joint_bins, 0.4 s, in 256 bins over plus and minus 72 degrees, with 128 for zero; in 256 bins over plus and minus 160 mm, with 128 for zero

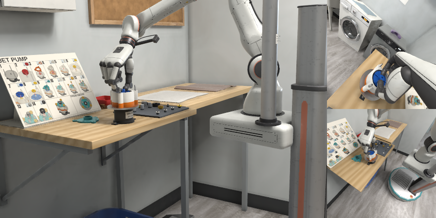R joints -33 16 101 24 69 -114, 436 409 967, -1 1 -100, -27 96 1, 6, tips 24 46 155, 25 86 157, 9 63 93, -14 60 83, -31 58 75. Torso joints 462. Base. Camera -777 1357 1174, 71 -68 -18, -70 -72 -2

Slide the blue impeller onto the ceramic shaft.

128 128 128 128 128 128 15 128 124 130 128 131 129 128 128 127 129 128 128 127 129 128 128 128 128 128
